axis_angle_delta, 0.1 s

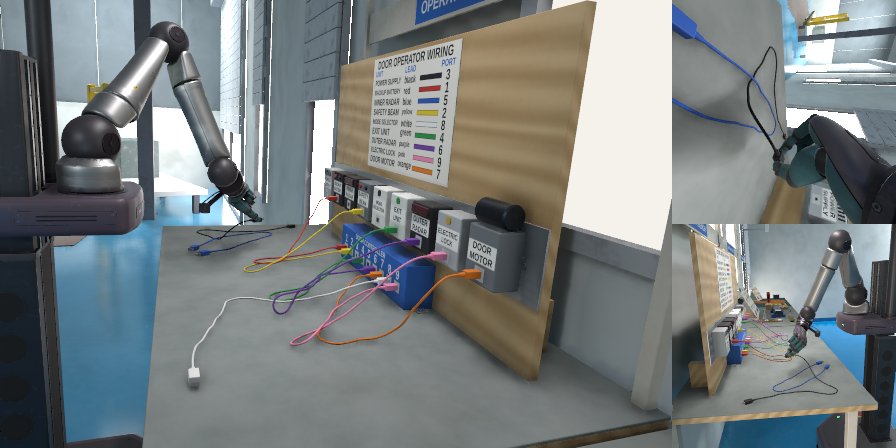R 459 273 90, 71 17 -68, -24 97 0, 3, tips 15 34 124, 16 60 125, 7 45 63, -10 43 56, -22 42 51. Base. Camera 228 -1167 392, 32 93 -21, 95 -31 6

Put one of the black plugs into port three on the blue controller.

position: -2.5 -7.6 0.6; rotation: -0.01 0.02 -1.00 3.6; gripper: 0.0; thumb: 0.2 1.5 -0.5; index: 0.3 -1.5 -0.5; middle: 0.0 -0.1 0.0; ring: 0.0 -0.1 0.0; little: 0.0 0.0 0.0
